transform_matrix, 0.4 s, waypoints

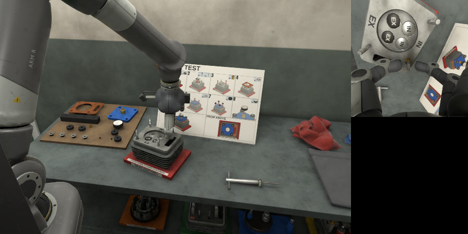R 416 -374 114, 8 -2 -100, 97 -25 8, 25, tips 0 -27 159, 30 125 157, 0 21 160, -30 125 157. Base. Camera -328 -270 622, 85 -14 -52, -16 -99 0
matrix: 0.247 0.966 0.076 0.416 0.969 -0.246 -0.020 -0.374 -0.001 0.078 -0.997 0.114; gripper: 0.025; thumb: 0.000 -0.027 0.159; index: 0.030 0.125 0.157; middle: 0.000 0.021 0.160; ring: -0.030 0.125 0.157
base: 0.000 0.000 0.000

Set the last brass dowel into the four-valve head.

matrix: 0.246 0.969 0.006 0.417 0.969 -0.246 -0.004 -0.374 -0.002 0.007 -1.000 0.181; gripper: 0.021; thumb: 0.000 -0.023 0.158; index: 0.030 0.124 0.158; ring: -0.030 0.124 0.157
